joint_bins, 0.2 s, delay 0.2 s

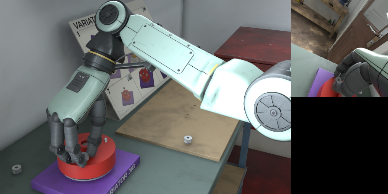R joints 11 23 84 38 -102 -79, 610 25 892, 1 0 -100, 20 98 0, 14, tips 20 39 149, 31 71 150, 8 73 150, -13 48 79. Torso joints 704. Camera 238 451 1278, 44 -79 -43, -88 -48 0

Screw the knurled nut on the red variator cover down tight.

129 120 141 127 139 151 0 128 139 125 127 127 127 128 126 127 128 128 126 128
